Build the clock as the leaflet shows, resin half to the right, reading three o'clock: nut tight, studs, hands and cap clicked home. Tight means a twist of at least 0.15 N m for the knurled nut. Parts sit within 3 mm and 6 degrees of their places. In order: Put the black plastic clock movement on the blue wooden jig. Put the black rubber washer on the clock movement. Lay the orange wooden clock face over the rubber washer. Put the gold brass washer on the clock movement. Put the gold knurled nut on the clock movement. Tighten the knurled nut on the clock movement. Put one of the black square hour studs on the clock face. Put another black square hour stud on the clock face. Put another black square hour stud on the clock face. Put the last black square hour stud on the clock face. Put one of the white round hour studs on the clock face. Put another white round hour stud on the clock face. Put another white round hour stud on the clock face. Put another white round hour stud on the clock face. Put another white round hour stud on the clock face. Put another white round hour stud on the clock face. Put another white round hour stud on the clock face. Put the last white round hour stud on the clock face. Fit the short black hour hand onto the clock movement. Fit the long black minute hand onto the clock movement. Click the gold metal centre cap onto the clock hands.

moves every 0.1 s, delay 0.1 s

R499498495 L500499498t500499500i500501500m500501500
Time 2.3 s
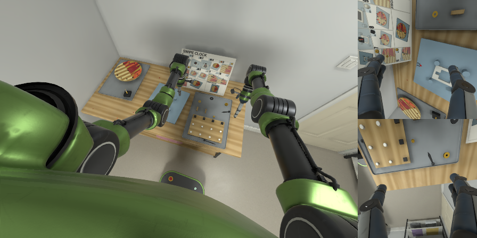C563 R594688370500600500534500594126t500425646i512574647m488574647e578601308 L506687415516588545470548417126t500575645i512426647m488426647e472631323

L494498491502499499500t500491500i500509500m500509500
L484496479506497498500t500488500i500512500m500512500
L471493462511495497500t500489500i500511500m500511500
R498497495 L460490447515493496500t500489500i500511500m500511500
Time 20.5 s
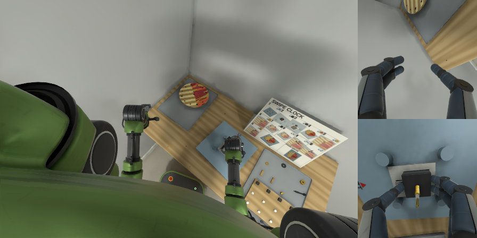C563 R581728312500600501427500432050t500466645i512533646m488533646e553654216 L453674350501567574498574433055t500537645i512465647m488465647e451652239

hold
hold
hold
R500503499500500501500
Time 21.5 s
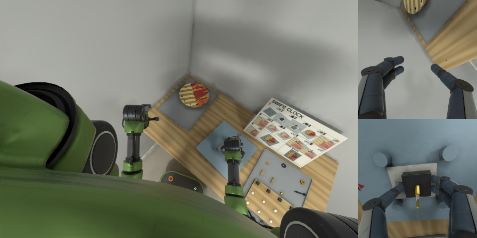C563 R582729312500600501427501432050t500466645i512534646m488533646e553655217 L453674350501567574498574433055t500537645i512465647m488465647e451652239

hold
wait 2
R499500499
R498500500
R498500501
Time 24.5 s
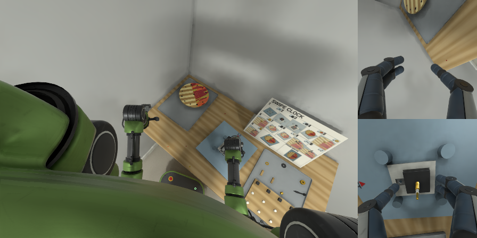C563 R581727312499600501427500432075t500453645i512546647m488546647e553655216 L453674350501567574498574433055t500537645i512465647m488465647e451652239

R499493499
hold
hold
hold
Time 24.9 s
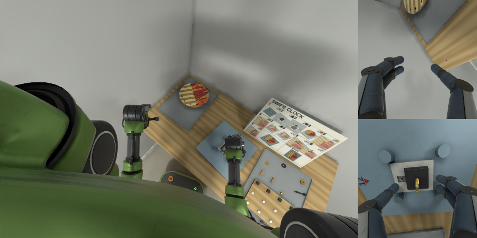C563 R581724312499600501427500432075t500453645i512546647m488546647e553654216 L453674350501567574498574433055t500537645i512465647m488465647e451652239

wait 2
Rt500498501i500502501m500501501
Rt500491502i500508501m500508501
Rt500483502i500516501m500518501
Rt500478500i500524500m500523500
Rt500480499i500517500m500516500
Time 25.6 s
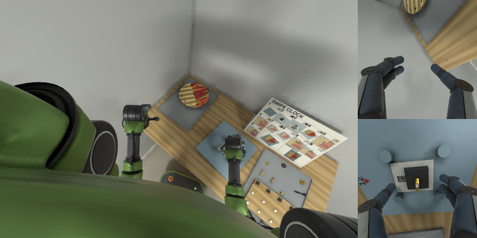C563 R581724313499600501427500432099t500441647i512557648m488558648e553654216 L453674350501567574498574433055t500537645i512465647m488465647e451652239

Ri500513498m500512498
Ri500505499
hold
hold
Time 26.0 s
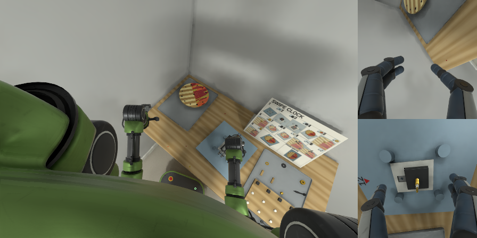C563 R581724313499600501427500432126t500425646i512574647m488573647e553654216 L453674350501567574498574433055t500537645i512465647m488465647e451652239

R502485498500501500500t500508500i500491500m500492500
R508473496500502499500t500512500i500488500m500488500
R529471490499508499500i500489500m500488500
R552478483499513499500t500509499i500490500m500489500
R572488477499518500500t500510500i500489500m500489500
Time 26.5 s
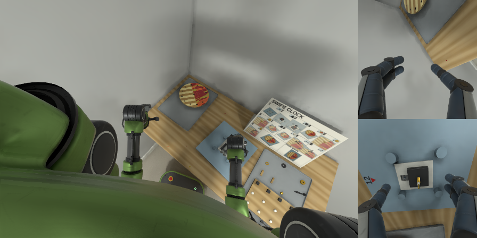C563 R583718312500600501425501434110t500435646i512563647m488562647e553654215 L453674350501567574498574433055t500537645i512465647m488465647e451652239

R582494474500520500500t500510500i500489500m500489500
R587498471500522500500t500511500i500490500m500489500
R589500471500522499500t500510500i500489498m500489497
R590499470499522499500t500510497i500489494m500488492
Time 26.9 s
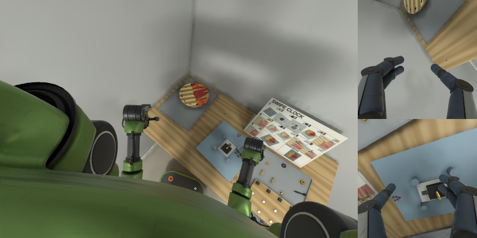C563 R606715305499600501414499450087t500447646i512551647m488550647e551655219 L453674350501567574498574433055t500537645i512465647m488465647e451652239

R590500470499522499500t500511492i500488489m500488487
R590499470499522499500t500512487i500488486m500488487
R590500470500522499500t500512486i500489489m500491491
R590500471500522499500t500510490i500497493m500496495
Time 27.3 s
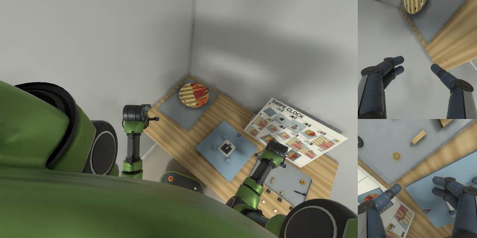C563 R633715296499600501404499471057t500460639i512535637m488534635e557655229 L453674350501567574498574433055t500537645i512465647m488465647e451652239

R588504471500522499500t500504495i500497498m500498499
R579514474499521499500t500499500m500499500
R567525477499519499500t500502498i500496499m500497499
R546530484499514499500t500501500i500499500m500499500
